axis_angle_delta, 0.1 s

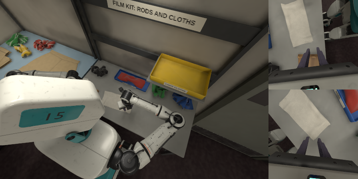R 358 -62 79, 7 7 -100, 72 -69 0, 40. L 312 235 104, 0 -19 -98, -100 -4 1, 31. Base. Camera 77 -259 973, 44 22 -87, 43 -90 -1

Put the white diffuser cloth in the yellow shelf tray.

right position: 1.1 0.2 0.1; rotation: 0.01 0.18 -0.98 8.6; gripper: 4.4
left position: 0.3 0.8 0.7; rotation: -0.97 -0.01 -0.24 2.1
base: 0.0 0.0 0.0
